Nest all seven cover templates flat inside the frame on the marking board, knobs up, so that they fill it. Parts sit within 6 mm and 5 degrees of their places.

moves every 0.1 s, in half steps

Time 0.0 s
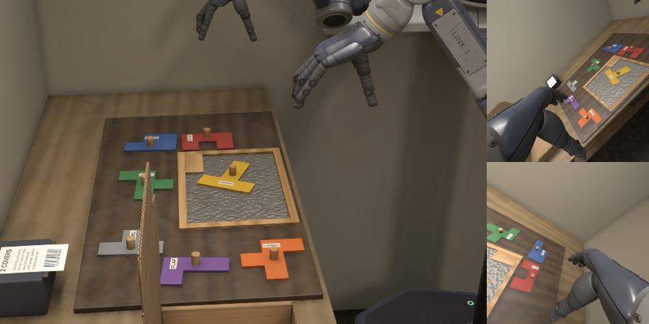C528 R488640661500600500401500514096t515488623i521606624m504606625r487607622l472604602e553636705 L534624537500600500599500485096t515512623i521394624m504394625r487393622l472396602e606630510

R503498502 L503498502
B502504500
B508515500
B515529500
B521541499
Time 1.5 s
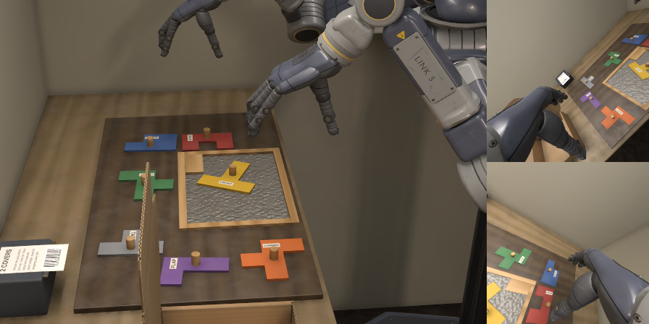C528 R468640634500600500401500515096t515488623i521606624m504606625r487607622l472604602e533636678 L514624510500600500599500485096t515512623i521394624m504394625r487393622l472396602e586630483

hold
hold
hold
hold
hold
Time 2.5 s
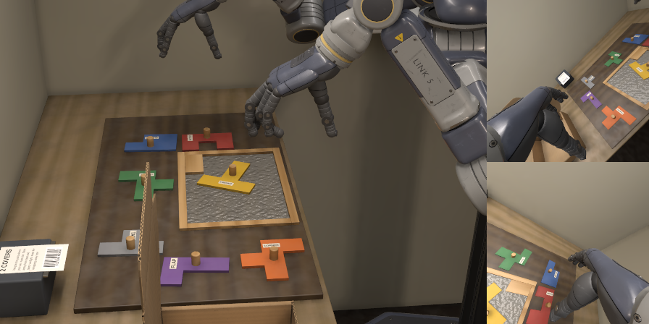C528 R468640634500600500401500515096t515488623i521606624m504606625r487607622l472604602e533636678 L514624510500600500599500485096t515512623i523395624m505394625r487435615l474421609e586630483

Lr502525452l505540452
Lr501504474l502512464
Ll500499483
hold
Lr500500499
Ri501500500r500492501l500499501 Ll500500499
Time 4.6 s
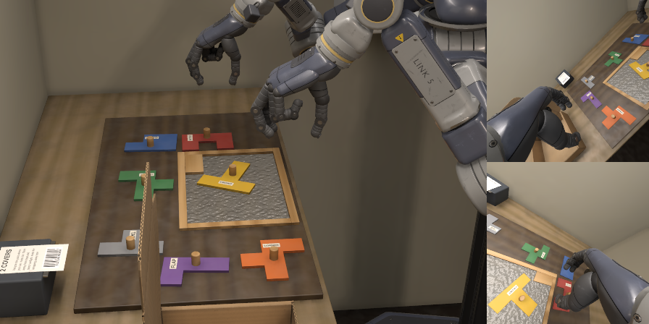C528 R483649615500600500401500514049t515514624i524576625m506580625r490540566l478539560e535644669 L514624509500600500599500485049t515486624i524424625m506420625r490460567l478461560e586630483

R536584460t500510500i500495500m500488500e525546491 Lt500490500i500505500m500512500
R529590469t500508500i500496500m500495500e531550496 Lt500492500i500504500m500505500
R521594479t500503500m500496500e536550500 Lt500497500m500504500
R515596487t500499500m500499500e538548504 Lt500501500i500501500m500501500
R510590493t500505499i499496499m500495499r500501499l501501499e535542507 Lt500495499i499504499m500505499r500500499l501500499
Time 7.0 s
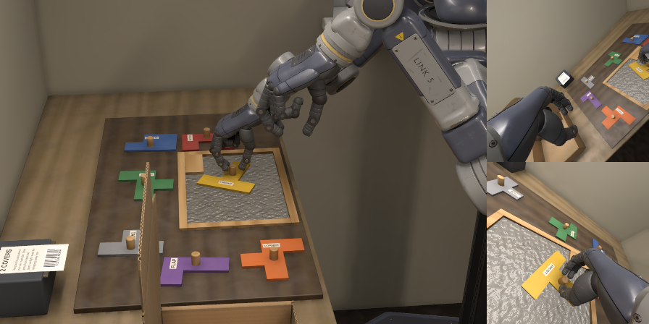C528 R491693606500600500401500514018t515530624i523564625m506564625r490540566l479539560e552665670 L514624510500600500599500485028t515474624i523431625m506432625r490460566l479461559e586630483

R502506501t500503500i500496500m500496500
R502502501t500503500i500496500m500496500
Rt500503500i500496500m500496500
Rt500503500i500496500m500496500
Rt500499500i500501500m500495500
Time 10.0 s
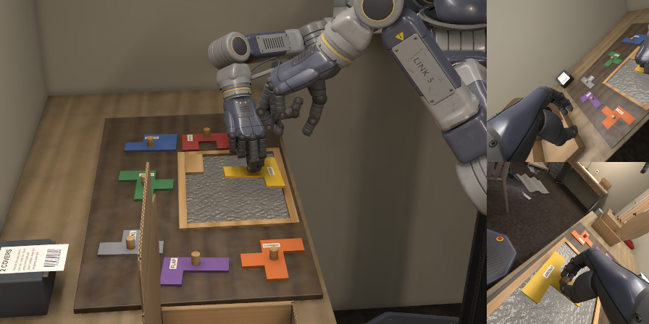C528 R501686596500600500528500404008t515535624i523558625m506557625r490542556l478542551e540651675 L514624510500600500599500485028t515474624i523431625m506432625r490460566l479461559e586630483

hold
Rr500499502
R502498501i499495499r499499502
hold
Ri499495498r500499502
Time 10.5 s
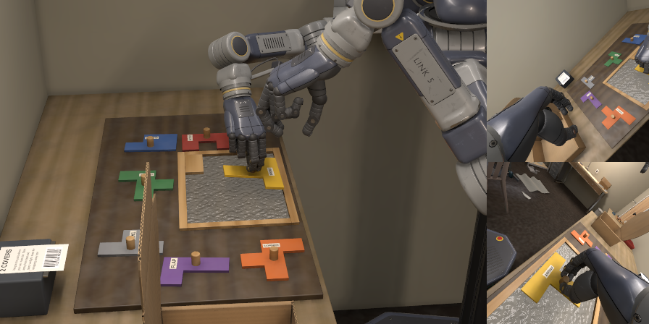C528 R500686596500600500528500404008t516535624i524558626m506557625r490542557l478542551e540651675 L514624510500600500599500485028t515474624i523431625m506432625r490460566l479461559e586630483

hold
hold
hold
hold
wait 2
R499504502496502492500e496494499
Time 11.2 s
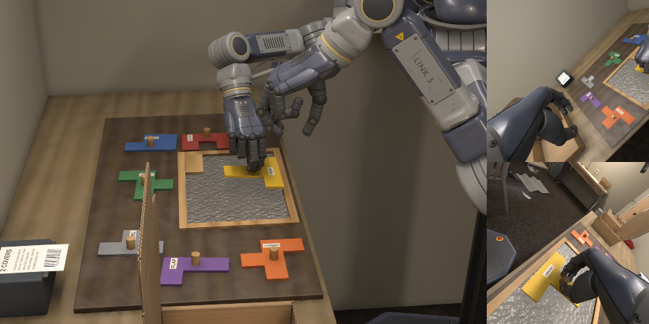C528 R500686596500600500528500404008t516535624i524558625m506557625r490541559l478542551e540651675 L514624510500600500599500485028t515474624i523431625m506432625r490460566l479461559e586630483

R496510502494504485500
R498518503494504488500
R500524503496504492500
R502524501
R502522501500500500500
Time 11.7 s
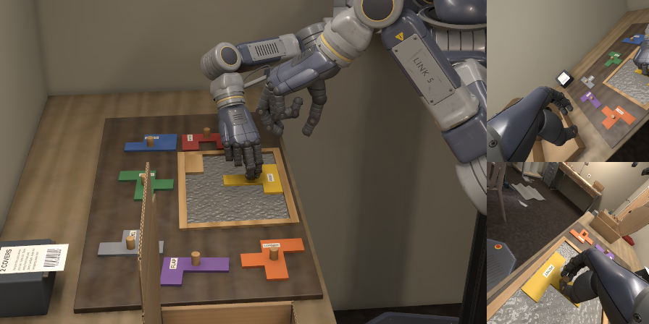C528 R500692596509600496525494403008t516535624i524558625m506557625r490541559l478542551e541652674 L514624510500600500599500485028t515474624i523431625m506432625r490460566l479461559e586630483

R504516501
R506510502
hold
R503500502
hold
hold
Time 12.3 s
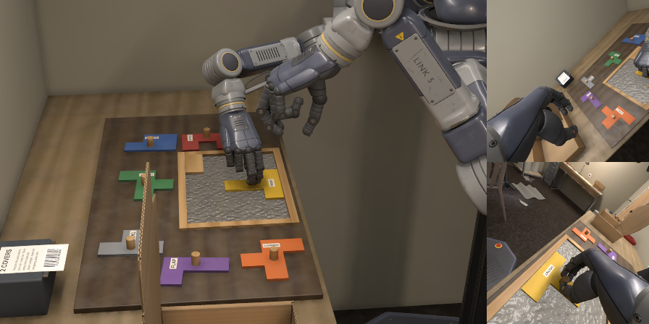C528 R500694596508600497525495403008t516535624i524558625m506557625r490541559l478542551e541653674 L514624510500600500599500485028t515474624i523431625m506432625r490460566l479461559e586630483

Rt501507498i499496499m500497499r500499501 L485500509
Rt500502500i500499500m500499500r500499500 L464502518
Rt500499500i500501500m500501500r500501500 L436510527
R502496501t500498500i500502500m500502500r500501500 L418520535
R502480501t500497500i500503500m500503500 L411536537e437500510
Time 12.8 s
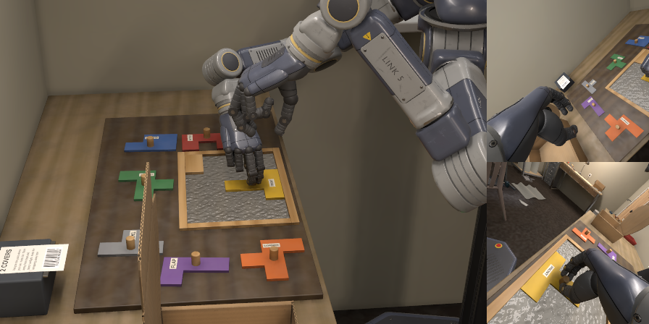C528 R500694596509600497525495403011t516533624i524560626m506558626r490541559l478542551e541653674 L501626515501600500599499485028t515475624i523431625m506432625r490460566l479461559e575629483

R504460505t500496500i500504500m500504500 L414552537e446514514
R511436521500506500500t500493500i500507500m500509500r500500502l500498504 L427568532e462528516
R524422541500514500500t500495500r500499504l500499503 L438580528
R536432568500522503500r500500504l501498505 L450588522
R546454588500528503500r500500504l500500503e555524580 L460596519
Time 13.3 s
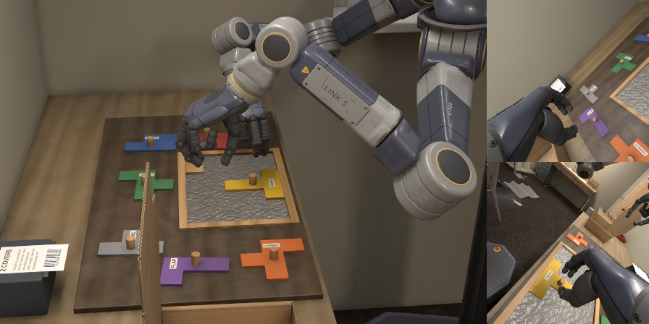C528 R504679604507600496516495401026t515526624i524568626m506568626r490540563l478540555e544652684 L481646522501600500599499485028t515475624i523431625m506432625r490460566l479461559e565636488

R550474596502532501500t500499500r500500502l500500503e571530578 L469602517
R551486597502532501500r500500502l500500502e583536566 L479606511
R553494599503532502500e591538555 L485608506
R551498600504532501500l500500501e597538544 L491606505
R551500600503532500500l500500501e600536531 L495592504
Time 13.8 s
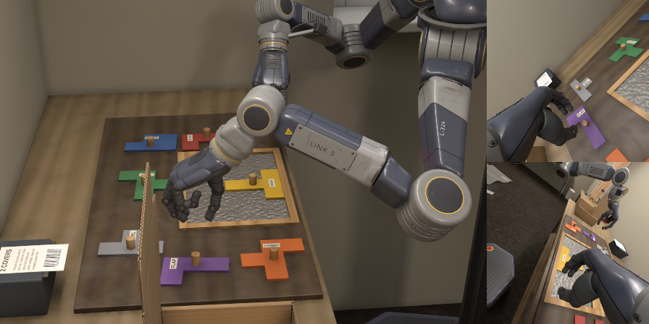C528 R517674631503600496485496401027t515526624i524568626m506568626r490540566l478540558e568662701 L475675525501600500599499485028t515475624i523431625m506432625r490460566l479461559e568651495

R551502600503532500500e604536519 L498576503
R551502600504534501500e602532508 L500554503
R551502600504532501500l501499501 L502532501
R550502599504532501500 L503514500
R548500598504532501500e591506500
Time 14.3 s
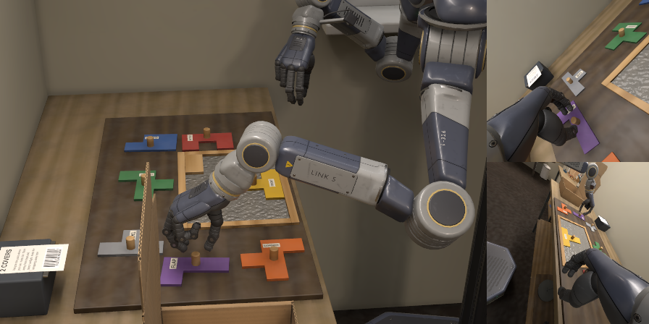C528 R531675658500600498455498411027t515526624i524568626m506568626r490540566l479539559e596672701 L474688526500600500599500485028t515475624i523431625m506432625r490460566l479461559e572658499

R544500587503528500500e580498504
R537502574503522500500e559500492
R527502551501516498500
R517500533501510498500
hold
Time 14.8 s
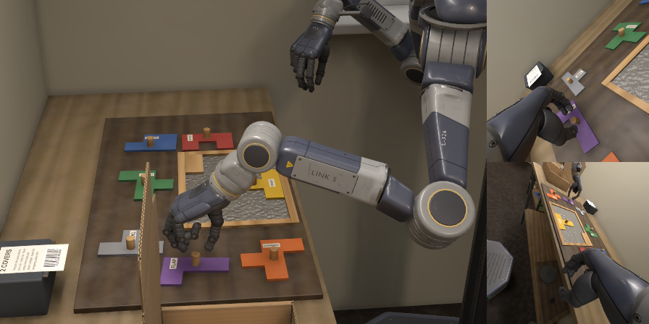C528 R539675674500600499439499421027t515526624i524568626m506568626r490540566l479539560e611672699 L474688526500600500599500485028t515475624i523431625m506432625r490460566l479461559e572658499

R504500505
hold
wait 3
R501500498
L501500498
hold
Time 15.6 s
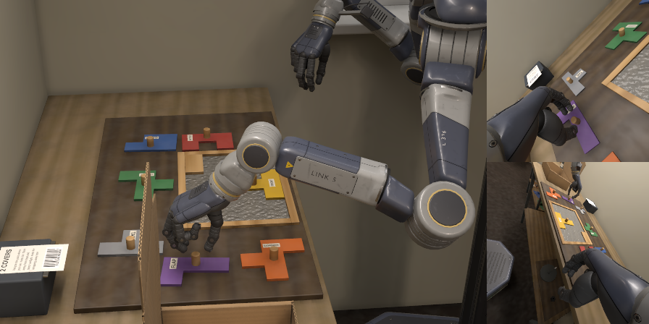C528 R539675675500600500438500421027t515526624i524568626m506568626r490540566l479539560e611672699 L474688525500600500599500485028t515475624i523431625m506432625r490460566l479461559e572658499

hold
hold
L500510500t500496500i500503500m500504500
L500522500
L501524498t500496500i500504500m500504500
L501520498t500497500i500504500m500504500
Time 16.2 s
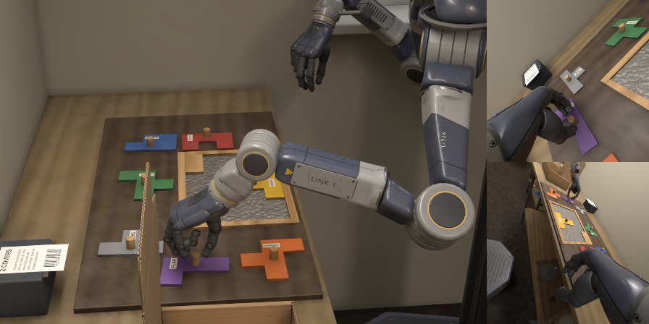C528 R539675675500600500438500421027t515526624i524568626m506568626r490540566l479539560e611672699 L474692525500600500599500485021t515471624i523434625m506435625r490460566l479461559e572659500

L501514498t500497500m500504500
L502508501t500497500i500504500m500504500
Lt500497500i500504500m500504500
Lt500497500i500504500m500504500
Lt500497500i500504500m500504500
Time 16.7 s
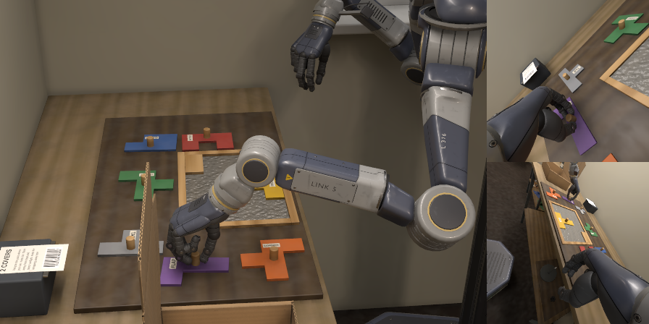C528 R539675675500600500438500421027t515526624i524568626m506568626r490540566l479539560e611672699 L474694525500600500599500485011t515467624i523440625m506441625r490460566l479461559e573660501

Lt500501500i500502500m500505500
Lt500497499m500501499
L501494498t501491497i500502499m500502498r500499498l500499498
L503478500t500491498i500501499m500500499r500500497l500500497e496488489
L504458505i499503499m500503499r500500497l501500497e491480485
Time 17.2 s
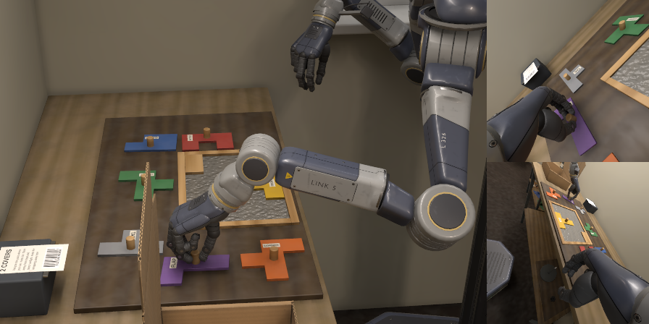C528 R539675675500600500438500421027t515526624i524568626m506568626r490540566l479539560e611672699 L474692525500600500599500485009t516465624i524441625m506442625r490460564l479460558e572659500

L506444528t500495499i499504499r500500497l501500498e481480488
L510438556500498500500r500500497l500499498e472484494
L513458581r500500497l500500498e468496506
L516482601500496500500t501494498l500500498e465506516
L519496610t501493498m500504498r500499498l500499498e460512525
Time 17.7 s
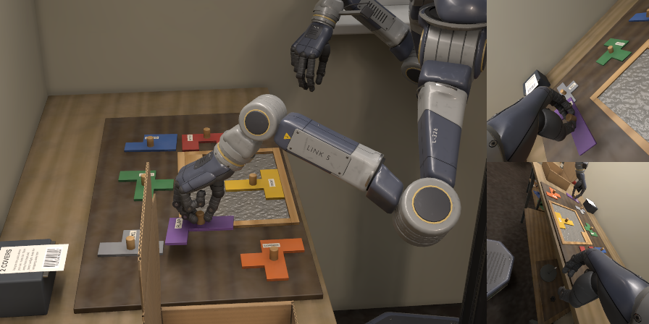C528 R539675675500600500438500421027t515526624i524568626m506568626r490540566l479539560e611672699 L476681542500600500599500487009t515465624i524441625m506443625r490460560l479460554e565657500

L519498610500496500500t501492498i499505498r500499498l500499498e454512530
L519500610l500499498e449508534
L519500610502498501500r500499498e442506539
L519498610500496500500t500491497l500499499e437504545
L519498610500496500500r499499499e434502553
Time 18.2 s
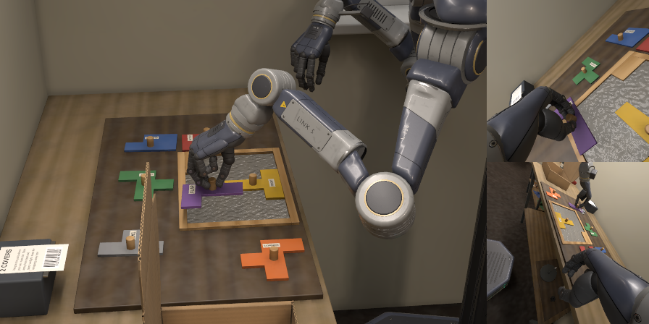C528 R539675675500600500438500421027t515526624i524568626m506568626r490540566l479539560e611672699 L481681572500600500600500490008t516465624i524441625m506443625r490459557l478459551e551659510

L519498610e435498561
L518500607500496500500r500498499e436496567
L518498607e438492574
L518498607502498501500e442490582
L518498607502496501500e447488585
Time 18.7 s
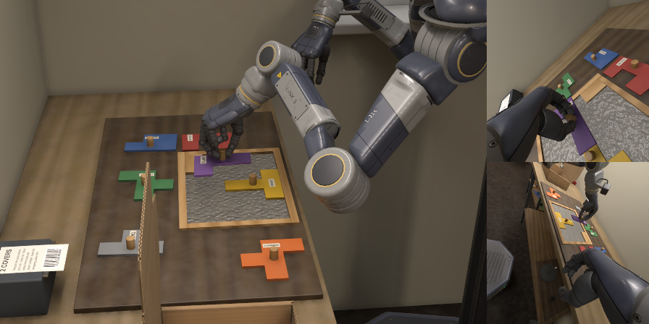C528 R539675675500600500438500421027t515526624i524568626m506568626r490540566l479539560e611672699 L485681602500600500600500493008t515465624i524441625m506443625r490457556l478458551e534658529

L519500606e453484590
L516506593500498500500e466486580
L514514574
L507520543
L505522516
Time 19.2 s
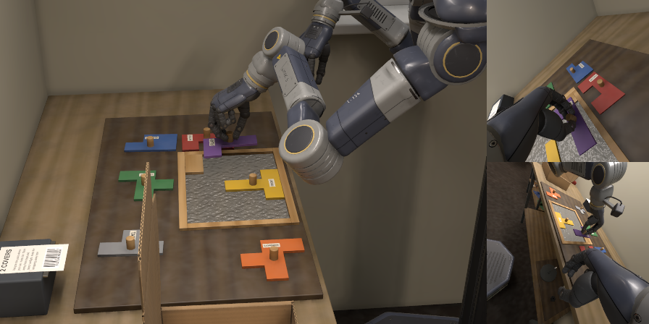C528 R539675676500600500438500421027t515526624i524568626m506568626r490540566l479539560e611672699 L489684624500600499600500495008t515465624i524441625m506443625r490457556l478458551e526655548

L503516502
hold
hold
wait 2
L502498497500498500500
L501498496t501492497
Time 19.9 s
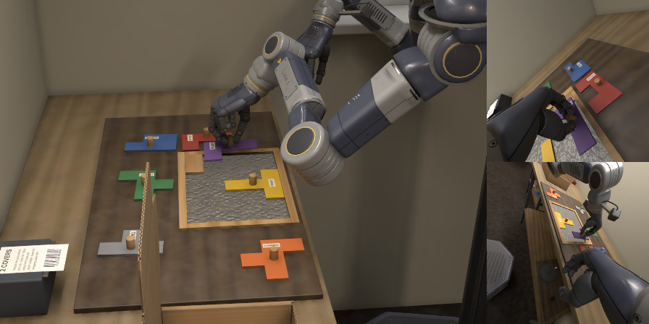C528 R539675676500600499438500421027t515526624i524568626m506568626r490540566l479539560e611672699 L489686625500600500600500496008t515465624i524441625m506443625r490457556l478458551e527656548

hold
hold
hold
Lt501492498r499501502
hold
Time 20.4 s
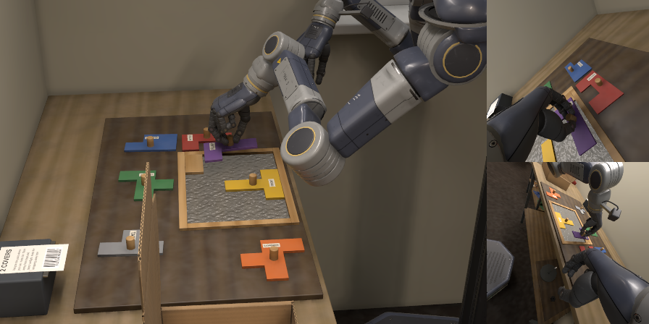C528 R539675676500600500438500421027t515526624i524568626m506568626r490540566l479539560e611672699 L489686624500600500600500496008t515465624i524441625m506443625r490457556l478458551e527656548

hold
Lr500501501
hold
Lr500501501
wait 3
L502504497498500506500
L502510497495500509500
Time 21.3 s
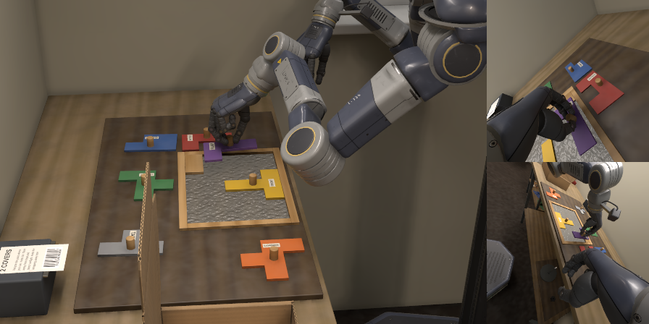C528 R539675676500600500438500421027t515526624i524568626m506568626r490540566l479539560e611672699 L489687624498600499600502496008t516465624i524441625m506443625r490459558l478458551e527656548

L504520498495500506500
L503526500
L501526498499500502500
L501522496
L501516498
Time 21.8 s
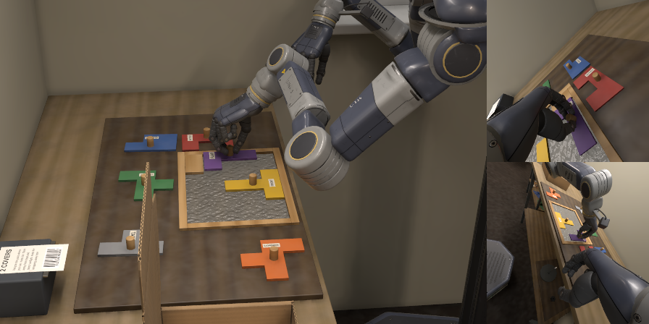C528 R539675676500600499438500421027t515526624i524568626m506568626r490540566l479539560e611672699 L489693624495600496600505496008t516465624i524441625m506443625r490459558l478458551e529659548

L499510502
L499504502e494494501
hold
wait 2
Lt500496499i500502499m500502499
L501500498t500499500i500501500m500501500
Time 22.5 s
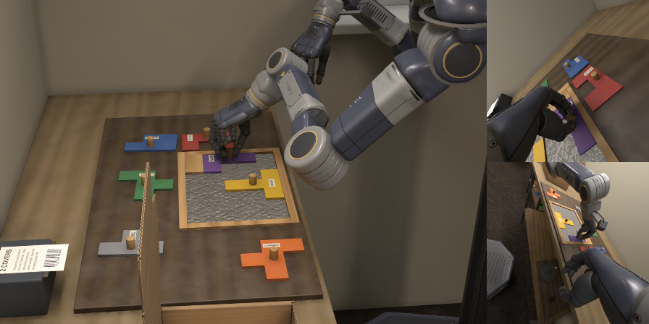C528 R539675675500600500438500421027t515526624i524568626m506568626r490540566l479539560e611672699 L488694624495600497600505496008t516465624i524441625m506443625r490459558l478458551e529658548

Lt500502500i500499500m500498500
Lt500503500i500497500m500497500
Lt500504500i500496500m500496500
Lt500508500i500492500m500490500r500500502l500501501
Lt500515500i500485500m500485500r500502503l500500503
Lt500522500i500479500m500482500r501502503l500501504
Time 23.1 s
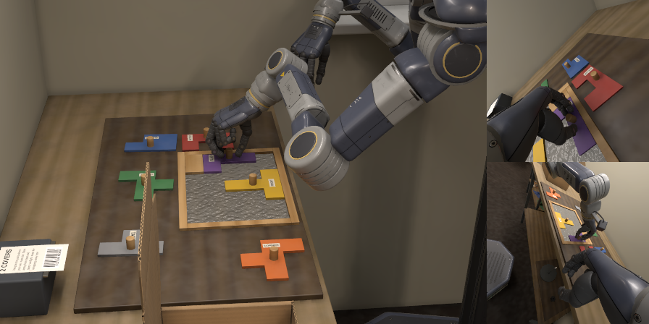C528 R539675676500600500438500421027t515526624i524568626m506568626r490540566l479539560e611672699 L488695625495600496600505496029t515476624i524431625m506432625r490460560l478459553e529658548

Lt500526500i499480501m500480501r500501503l501503504
Lt500524500i500473500m500476501r500500502l501502504
Lt500518500i500481500m500480501r500500502l501501504
Lt500510499m500482499r500500502
Lt500507499i500495499
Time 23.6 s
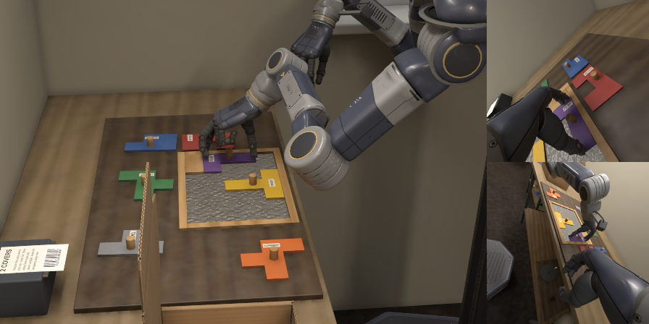C528 R539675676500600500438500421027t515526624i524568626m506568626r490540566l479539560e611672699 L488695625495600497600505496092t515507624i524398626m506401626r490461564l479461558e529658548

Lt500494501i500503500m500503499r500499502
Lt500485501i500511500m500511500
Lt500486501m500512500
Lt500492500i500506499m500512500
Li500509499m500512500
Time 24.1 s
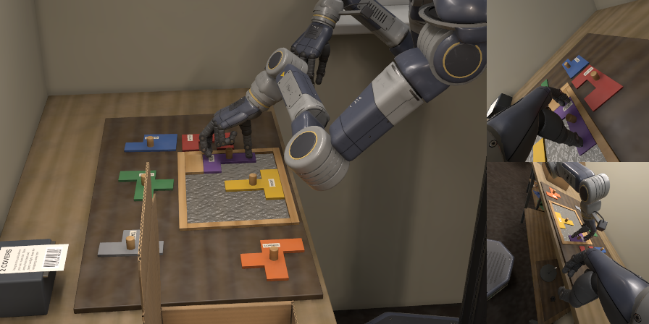C528 R539675676500600500438500421027t515526624i524568626m506568626r490540566l479539560e611672699 L488694625495600497600505496072t515495626i524408626m506408625r490460566l479461559e529658548

Lt500498498i500511500m500512500
Lt500492499i500511500m500512500
Lt500489500i500512500m500512500
Lt500489500i500512500m500511500
Lt500489500i500505500m500505500
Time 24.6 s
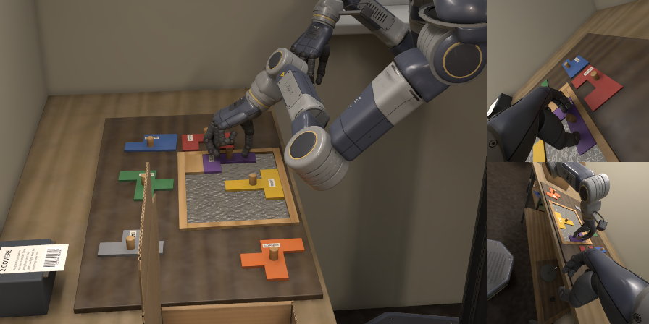C528 R539675676500600500438500421027t515526624i524568626m506568626r490540566l479539560e611672699 L488695625495600497600505496043t515486624i524426626m506428626r490460566l479461559e529658548

Lt500490500i500505500m500504500
Lt500499500
Lt500496499i499507499m500505499r500500498l500500498
Lt500499500i500501500m500501500r499500500l500500501
Lt500494499i500502499m500502499r500500499l500499500
